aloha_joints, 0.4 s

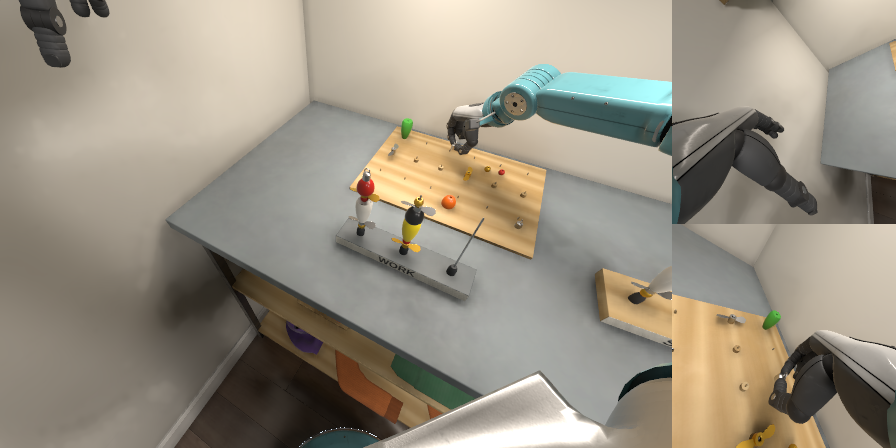R joints 98 66 -104 75 75 -38 28, 613 -489 906, 6 -1 -100, 99 -14 6, 1, tips 18 34 106, 19 56 108, 6 44 70. L joints 119 19 -63 93 70 -115 58, 500 92 1245, 3 14 -99, -100 6 -2, 96, tips 15 12 123, 21 -106 124, 4 -106 125. Torso joints 274. Base. Head -19 50. Camera 154 -25 1324, 60 -21 -77, -33 -95 0
[2.075, 0.337, -1.096, 1.627, 1.228, -2.003, 1.015, 1.00, 0.015, 0.012, 0.123, 0.021, -0.106, 0.124, 0.004, -0.106, 0.125, 1.703, 1.144, -1.809, 1.316, 1.305, -0.661, 0.492, 0.01, 0.018, 0.034, 0.106, 0.019, 0.056, 0.108, 0.006, 0.044, 0.070, 0.274, 0.000, 0.000, 0.000, -0.333, 0.880]

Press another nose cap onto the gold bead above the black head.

[2.075, 0.337, -1.096, 1.628, 1.228, -2.003, 1.016, 1.00, 0.015, 0.012, 0.123, 0.021, -0.106, 0.124, 0.004, -0.106, 0.125, 1.792, 1.336, -1.757, 1.727, 1.293, -0.791, 0.428, 0.00, 0.018, 0.038, 0.104, 0.020, 0.050, 0.105, 0.006, 0.044, 0.066, 0.274, 0.000, 0.000, 0.000, -0.330, 0.880]
